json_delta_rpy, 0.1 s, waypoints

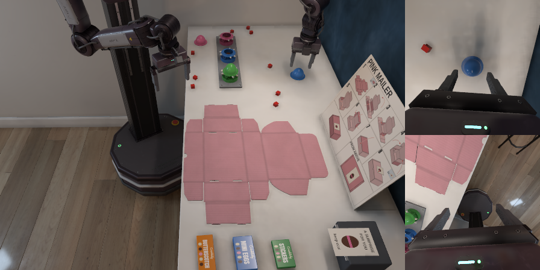R 375 2 986, 0 0 -100, 0 -100 0, 110. L 421 606 863, 0 0 -100, 64 77 0, 68. Base. Camera 1190 -346 1698, -57 33 -75, 51 86 -1

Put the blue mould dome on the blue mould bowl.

{"right": {"position": {"x": 0.3, "y": -0.2, "z": -0.2}, "rotation": {"roll": 0.1, "pitch": -0.1, "yaw": 0.0}}, "left": {"position": {"x": 0.0, "y": -0.7, "z": -4.0}, "rotation": {"roll": -0.3, "pitch": 0.0, "yaw": 0.2}}, "base": {"forward": 0.1, "left": -0.3, "turn_left": 0.0}}
